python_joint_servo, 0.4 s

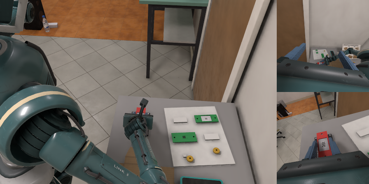R joints 37 52 -78 115 13 -28 -136, 436 -87 65, 57 57 -58, 71 -71 0, 39. L joints 69 49 7 134 -76 88 24, 307 176 596, 57 -79 -23, -81 -58 -5, 110. Torso joints 496. Base. Camera 6 -604 864, 45 55 -70, 78 -63 0
right.servo_j([0.654, 0.905, -1.361, 2.004, 0.233, -0.496, -2.382])
right.gripper.move(0.039)
left.servo_j([1.204, 0.860, 0.130, 2.332, -1.333, 1.540, 0.424])
left.gripper.move(0.110)
torso.move(0.496)
base.move(0.000, 0.000, 0.000)

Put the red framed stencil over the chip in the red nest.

right.servo_j([0.658, 0.905, -1.370, 2.002, 0.237, -0.486, -2.390])
right.gripper.move(0.030)
